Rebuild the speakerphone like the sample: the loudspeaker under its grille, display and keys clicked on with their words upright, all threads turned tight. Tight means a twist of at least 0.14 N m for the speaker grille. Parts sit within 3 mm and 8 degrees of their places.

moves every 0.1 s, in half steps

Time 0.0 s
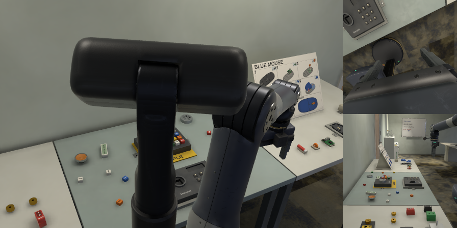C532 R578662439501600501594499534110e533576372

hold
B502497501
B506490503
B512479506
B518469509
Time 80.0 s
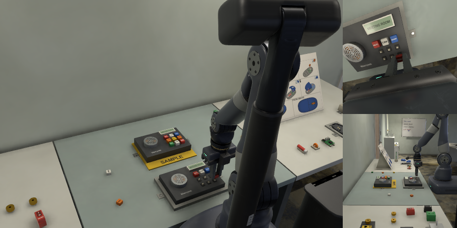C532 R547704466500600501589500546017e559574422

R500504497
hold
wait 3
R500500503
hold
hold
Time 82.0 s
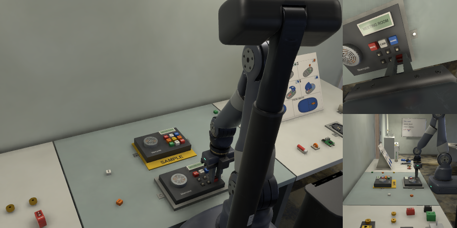C532 R547708466500600501589500546018e557574428

hold
hold
R500510500
R500498500
R500496500
hold
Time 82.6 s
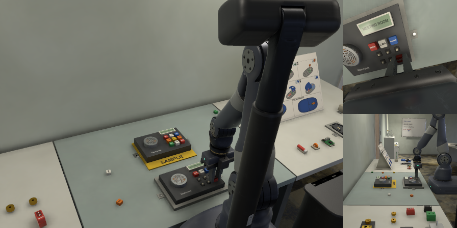C532 R547708466500600500589500546018e557575428

hold
R502496501500500500510
R502496501500500500506
hold
hold
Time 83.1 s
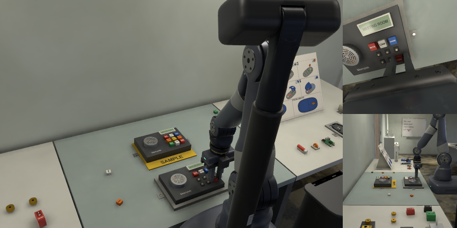C532 R547708466500600500589500546024e557574427

R500492500
R500480500
R482472501500502500511
R449470506
R419478513500504500500
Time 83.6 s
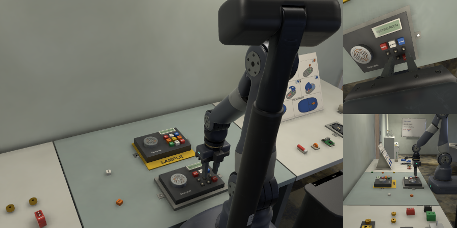C532 R539702467500600501589499545035e558574422

R398492514499506502500
R384498516499506502500
R382500514500506500500
R381502516500506500500
R382502517499504502500
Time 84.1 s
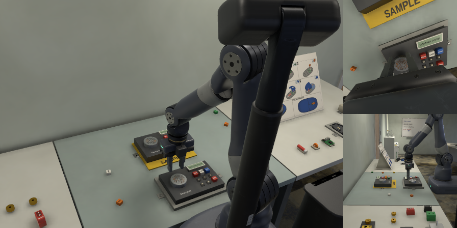C532 R511701471501600500592499540035e545576430

R382500517499504502500
R382500514499506502500
R379500515500506503500
R381500516502506501500
R384500516500506500500
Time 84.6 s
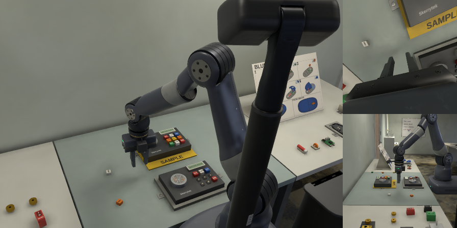C532 R478701475501600500594499535035e527584438

R384502516499506502500
R389512515500504503500
R401528514502504501500
R429536510500504500500
R464536504499504502500
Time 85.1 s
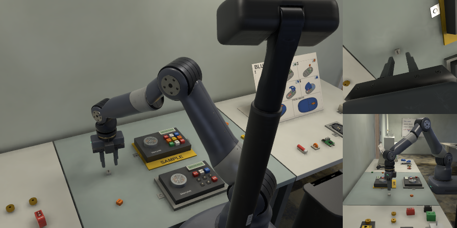C532 R450706479501600500595499531035e508597443

R490526503500502503500
R500510500
hold
hold
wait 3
R506498499
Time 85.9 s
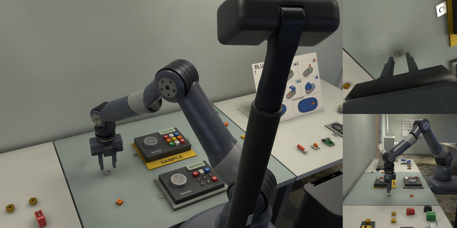C532 R448710479500600500595500530035e506600444

hold
hold
hold
R501512498500498500500
R500526497500496500500
R501532498
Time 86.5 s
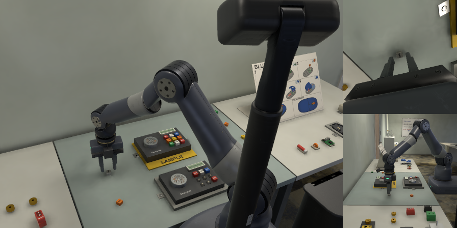C532 R449713478500600500595500532035e505601445

R501528498500500500466
R503518500
hold
hold
hold
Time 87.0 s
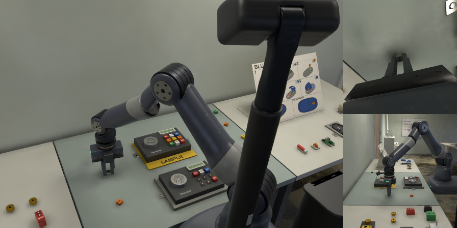C532 R449717478501600500595499532018e504603446

hold
R503494500
R503480500502494501500
R508462499500486500500
R533442493499470502500
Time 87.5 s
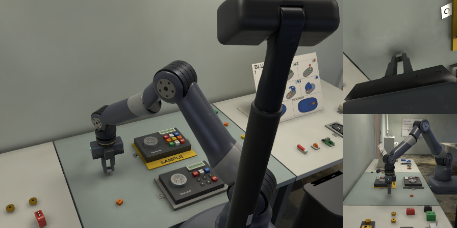C532 R450712478500600500592500539017e505601445

R564430489499454502500
R596442484500444500500
R617464480498438499500
R628484479498436499500
R631494478500436500500
